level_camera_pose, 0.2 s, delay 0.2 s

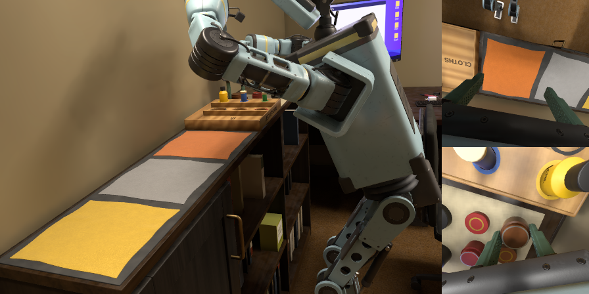R 32 387 1796, 0 100 0, -99 0 -15, 49. L -31 170 1248, 0 100 0, -37 0 -93, 110. Base. Camera 429, -3 33 94, 100 10 0
R508597699500600500401500485049 L492543562500600500463500407110 B500500500

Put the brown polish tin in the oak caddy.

R510579696501600500401501485045 L492542562
